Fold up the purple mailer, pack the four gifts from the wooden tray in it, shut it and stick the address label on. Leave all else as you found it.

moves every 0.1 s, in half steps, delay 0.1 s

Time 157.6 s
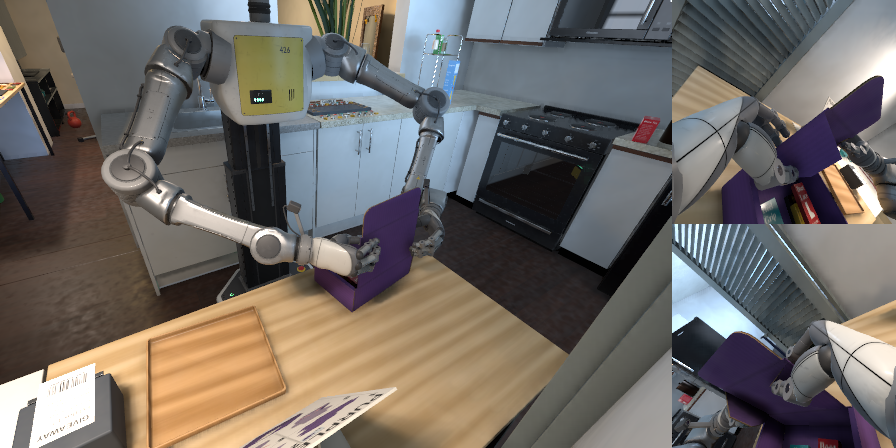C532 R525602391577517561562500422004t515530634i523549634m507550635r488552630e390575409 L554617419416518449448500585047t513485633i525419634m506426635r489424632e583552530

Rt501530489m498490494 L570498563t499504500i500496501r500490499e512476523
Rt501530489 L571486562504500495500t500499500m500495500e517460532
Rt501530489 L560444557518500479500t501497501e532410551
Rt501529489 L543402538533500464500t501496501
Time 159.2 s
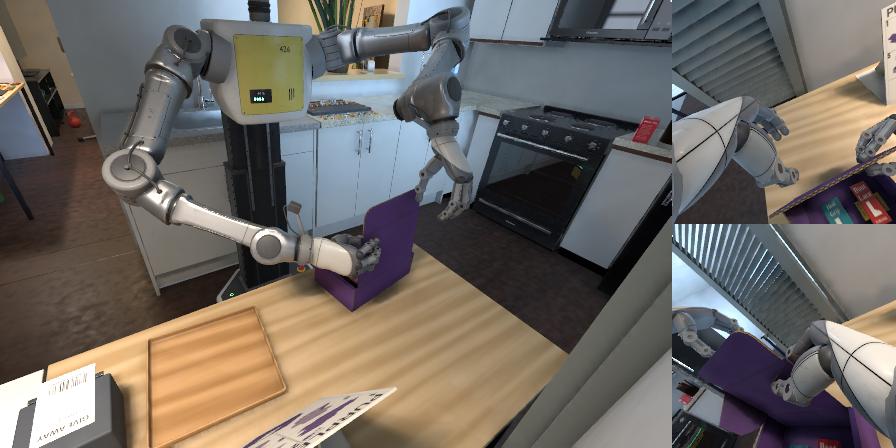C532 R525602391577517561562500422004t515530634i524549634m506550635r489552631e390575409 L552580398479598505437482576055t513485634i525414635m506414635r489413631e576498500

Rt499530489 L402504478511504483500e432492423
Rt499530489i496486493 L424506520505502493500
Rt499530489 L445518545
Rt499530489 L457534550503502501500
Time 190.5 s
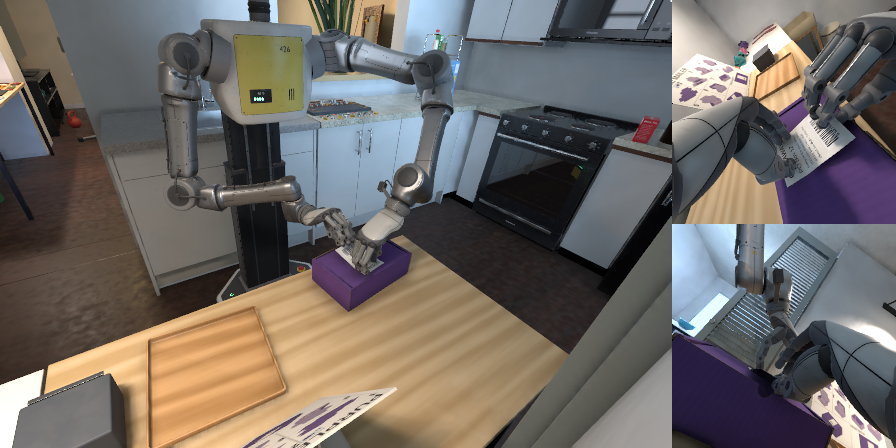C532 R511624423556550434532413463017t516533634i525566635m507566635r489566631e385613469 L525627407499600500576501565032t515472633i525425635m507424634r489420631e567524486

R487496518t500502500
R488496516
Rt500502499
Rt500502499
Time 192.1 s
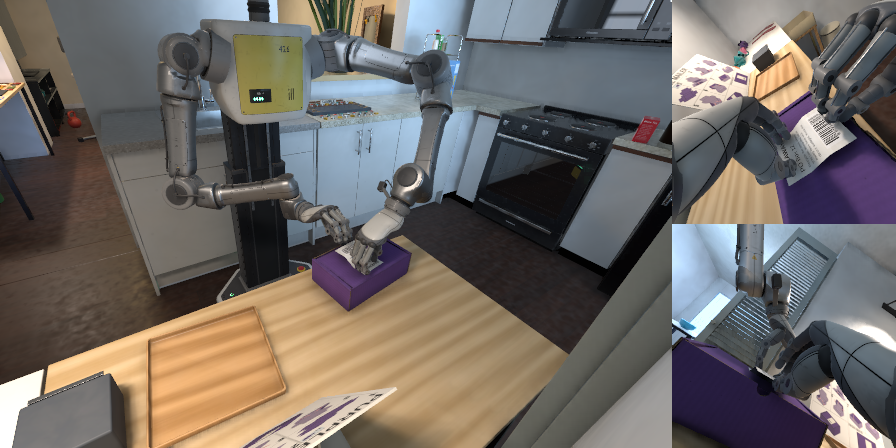C532 R510623426556550434533413462015t516535635i525566635m507566635r489566631e384614470 L525627407500600500576501565033t515473633i525424635m507423634r489420631e567524485

R491498509t499495500i500505500m500505500r500506500
R481494515t499492500i500509500m500508500r500509500
R464486513t498490499i500510500m500510500r500510500
R449478502i500508500r500508500 L505518504
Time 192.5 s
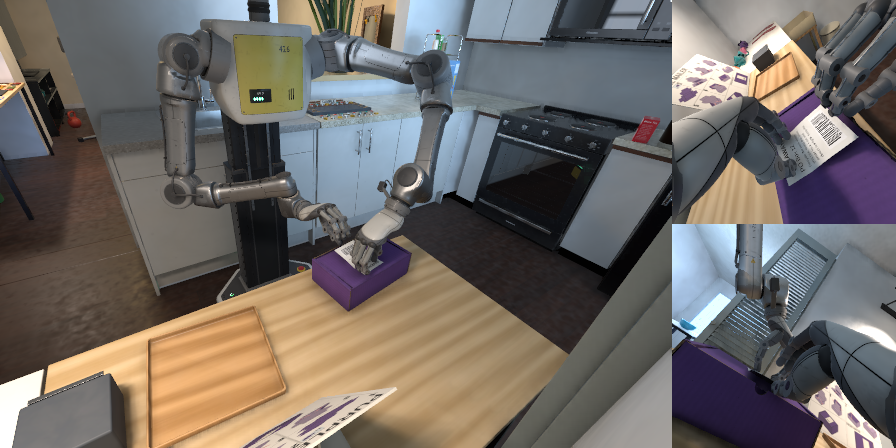C532 R507622428556550434533413462027t515529635i525573635m507573635r489573632e382614471 L525627407500600500576501565033t515473633i525424635m507423634r489420631e567524485

R440468482t499495500r500504500 L505500504
R437462463 L498486510
R434456444t500499500 L480484526t499503501
R431450435499500498500 L464488539
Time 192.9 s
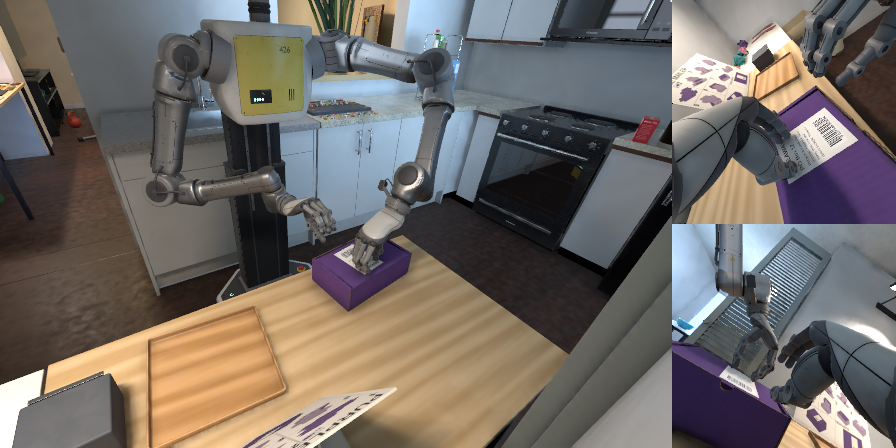C532 R495616423556551434533414462040t514523634i525579635m507578635r489579632e370611469 L525626408500600500576500565038t514476634i525422636m507421635r489420631e567522486

R430446428 L468506538
R431448426 L479520525
R433450425 L492526511
R441456432 L497522504
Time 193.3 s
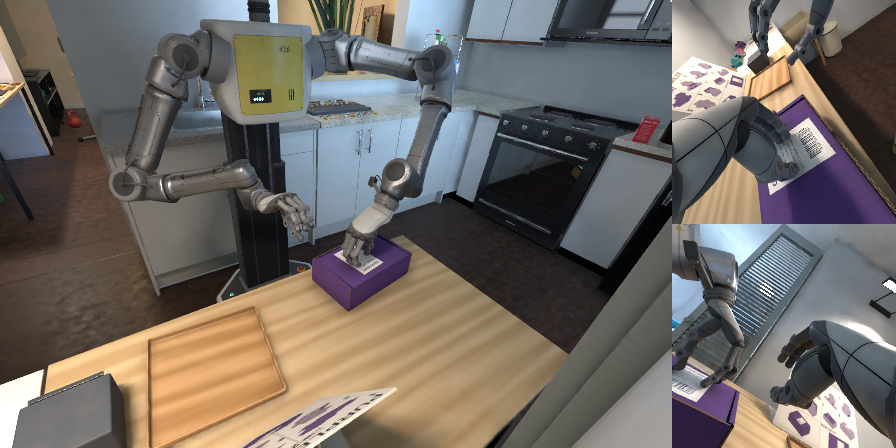C532 R481606408557550434533413462040t514523634i525579635m507578635r489579632e356603457 L519627414501600500576500565040t514478634i525423635m507422635r489420631e569521488

R465474460 Li500498500
hold
R502500499 Lt500498500m500498501
L501516506i501497501
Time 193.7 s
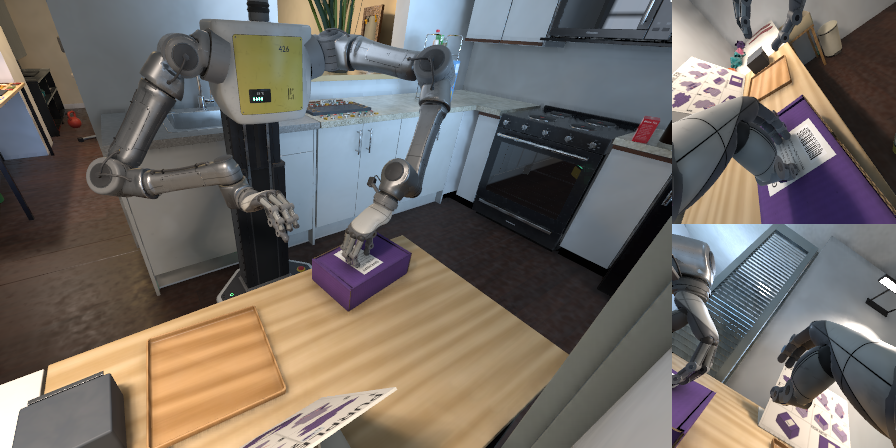C532 R475601401557550434532413462040t514523634i525579635m507578635r489579632e349595450 L519627414501600500576499565040t514479634i524423635m506423634r489420631e568521487

L499500507t500497500i501497501
L491486514i501496501m500498502
L476482531t500499500
L466488543t500501500i500500499
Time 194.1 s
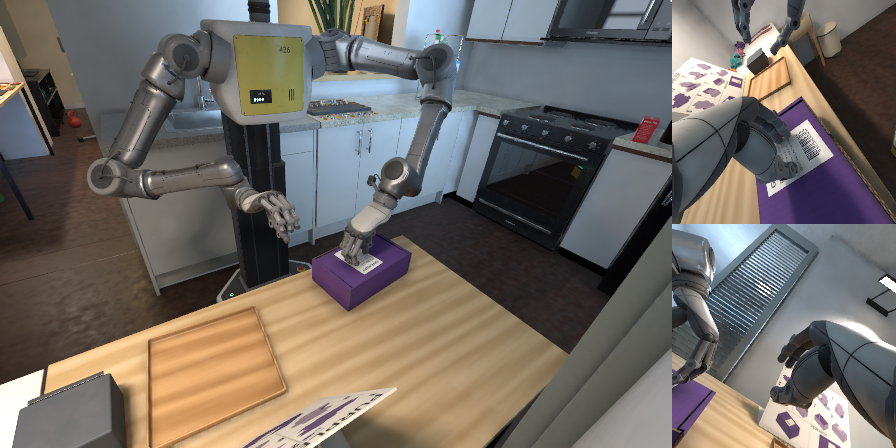C532 R475601401556550434532413462040t514523634i525579635m507578635r489579632e349595450 L518626415501600500576500565040t514476634i525420636m506420636r489420631e569520488

L469506539i500502499m500501499
L481518524
L492526511
L497522504
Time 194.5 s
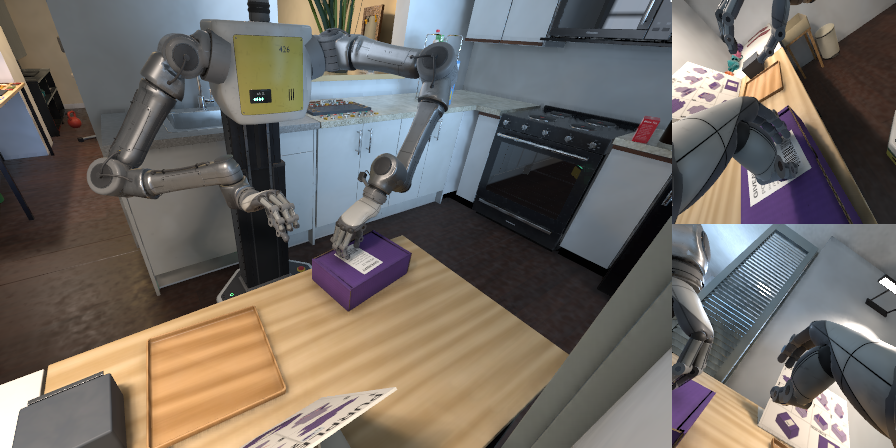C532 R475601401556550434532413462040t514523634i525579635m507578635r489579632e349595450 L513627422501600500576500565040t514477634i525421635m506422635r489420631e570519489

hold
L502518504
Li499500501
L502512504
L502494504t500498501m500498502
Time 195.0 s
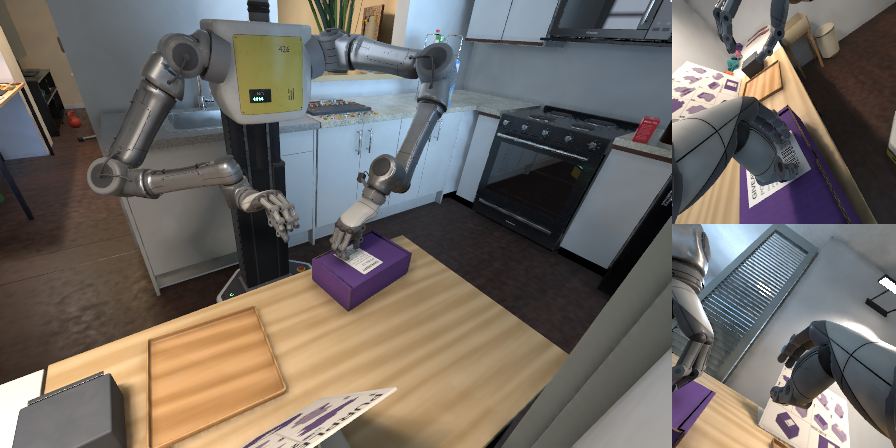C532 R475601401556550434532413462040t514523634i525579635m507578635r489579632e349595450 L512628421501600500576499565040t514478634i525422635m506422634r489420631e570520489

L506472506
L514454513t500499500
L525446525m500500499
L542448541m500501499
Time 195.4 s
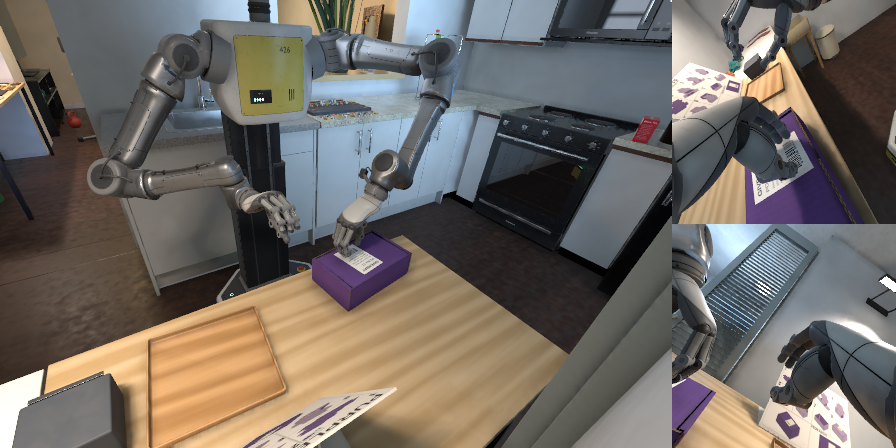C532 R475601401556550434532413462040t514523634i525579635m507578635r489579632e349595450 L514623422500600500576500565040t514477635i524421636m506420636r489420631e571515490

L559452550t500501500
L566456556
L568456555
L565454554
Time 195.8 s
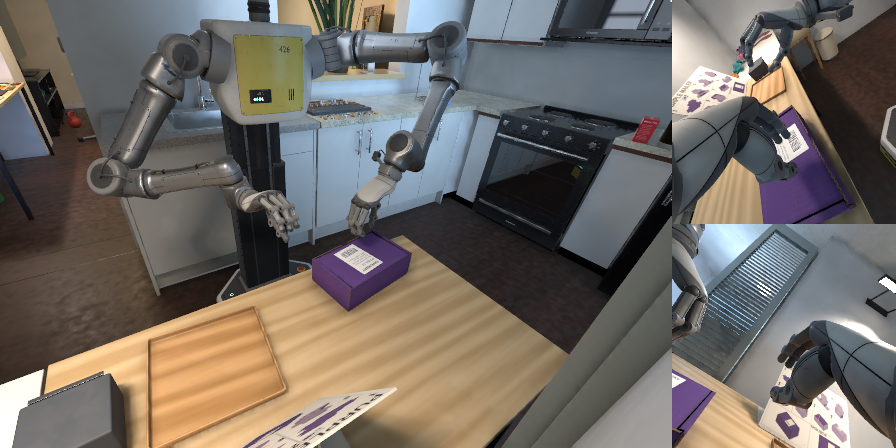C532 R475601401556550434532413462040t514523634i525579635m507578635r489579632e349595450 L524613431501600499576500565040t514477634i524421636m506421635r489420631e578506502

L563454555
L563454555
L556460550
L534476530
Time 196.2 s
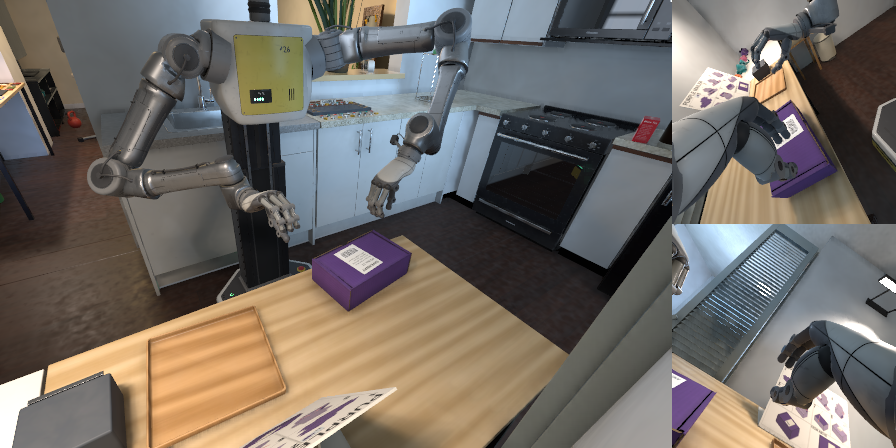C532 R475601401556550434532413462040t514523634i525579635m507578635r489579632e349595450 L537604442500600499576500565040t514477634i524422636m506421635r489420631e584498517

L513492511
hold
hold
hold
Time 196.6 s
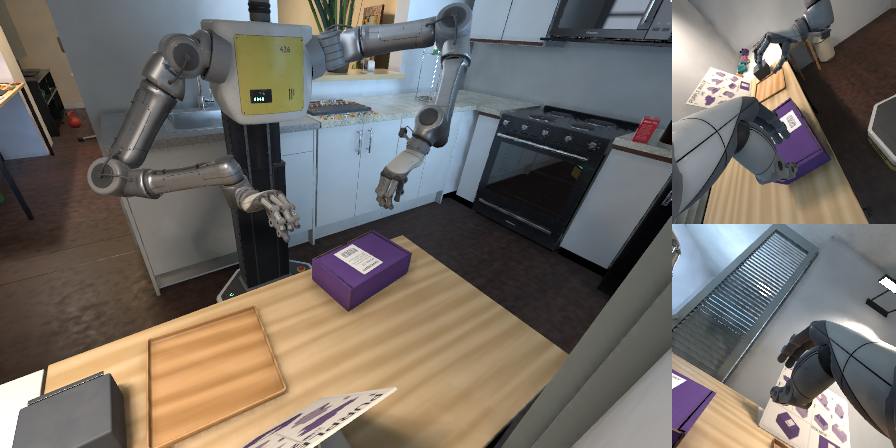C532 R475601401556550434532413462040t514523634i525579635m507578635r489579632e349595450 L542601446500600500576500565040t514477634i524422636m506421635r489420631e585495522

hold
hold
hold
R497498504
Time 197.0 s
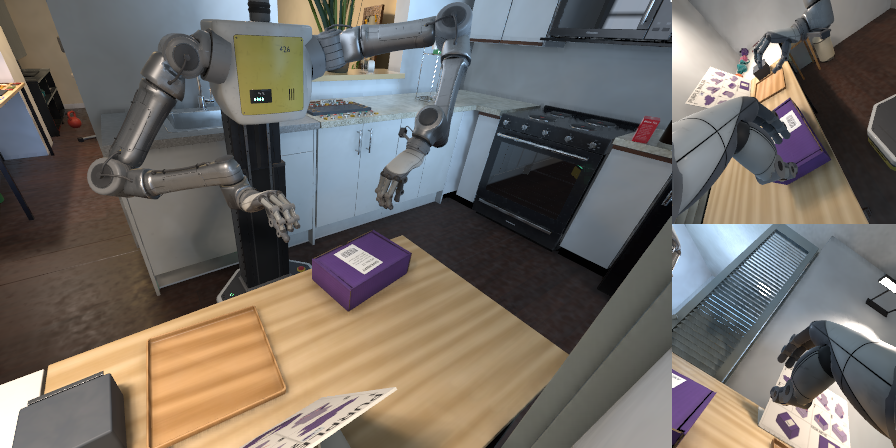C532 R475601401556550434532413462040t514523634i525579635m507578635r489579632e349595450 L542601446500600500576500565040t514477634i524422636m506421635r489420631e585495521

R496498505
hold
hold
hold
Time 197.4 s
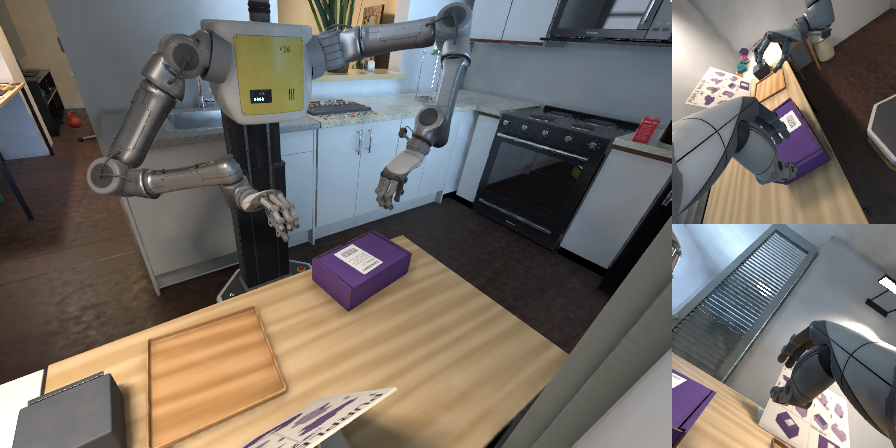C532 R475601402556550434532413462040t514523634i525579635m507578635r489579632e348595451 L542601446500600500576500565040t514477634i524422636m506421635r489420631e585495521

hold
hold
hold
hold
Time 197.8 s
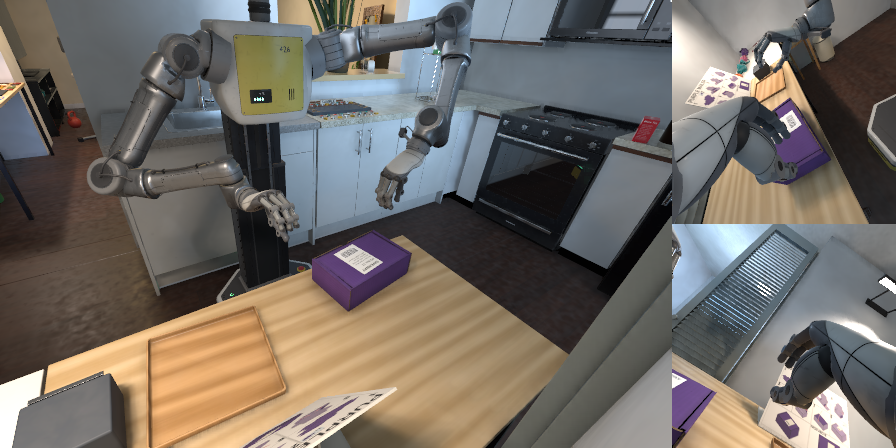C532 R475601402556550434532413462040t514523634i525579635m507578635r489579632e348595451 L542601446500600500576500565040t514477634i524422636m506421635r489420631e585495521

hold
hold
hold
hold
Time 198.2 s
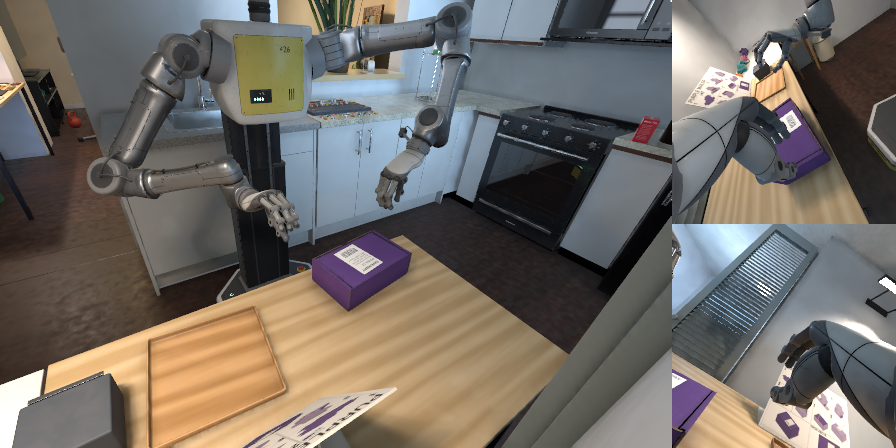C532 R475601402556550434532413462040t514523634i525579635m507578635r489579632e348595451 L542601446500600500576500565040t514477634i524422636m506421635r489420631e585495521

done
